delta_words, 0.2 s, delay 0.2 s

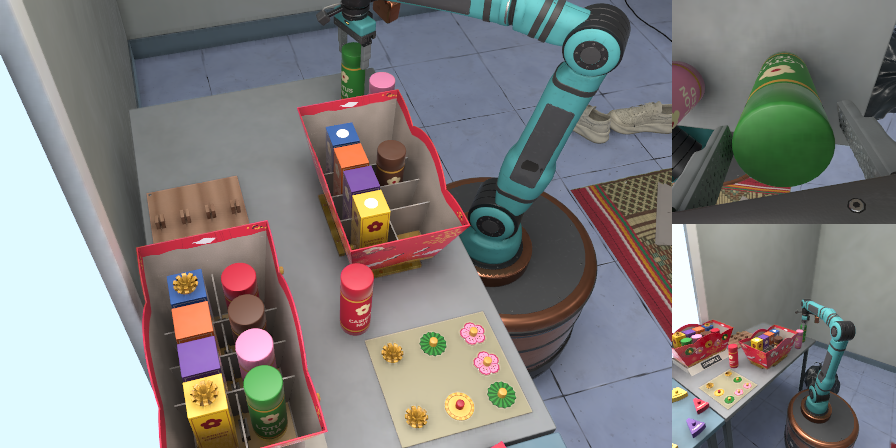R 51 1051 1427, 0 100 0, -60 0 80, 78. Base. Camera 1188, 0 77 64, 100 -1 0

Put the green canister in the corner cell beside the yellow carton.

R down 5 tipaway 0 close 40 B500500500
